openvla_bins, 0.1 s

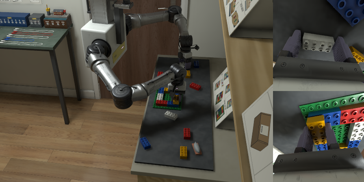R 225 40 1763, 3 82 58, -98 -8 17, 30. L 327 -184 2123, 3 81 58, 37 53 -76, 74. Base. Camera 1119, -3 -81 -58

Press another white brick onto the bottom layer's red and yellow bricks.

128 131 130 128 128 128 58 128 128 128 128 128 128 145 128 128 128
